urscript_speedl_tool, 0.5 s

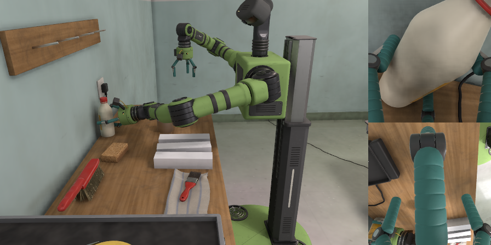R -3 334 1524, 0 100 0, 96 0 29, 102. L -364 449 1216, -95 21 21, -7 -85 53, 81. Camera 519, -1 36 93, 100 3 0

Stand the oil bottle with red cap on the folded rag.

speedl(in_tool([0.000, 0.000, 0.000, 0.00, 0.00, 0.00]), a=5) # right
rq_move(0) # right
speedl(in_tool([0.011, 0.019, -0.004, 0.00, 0.00, 0.00]), a=5) # left
rq_move(101) # left
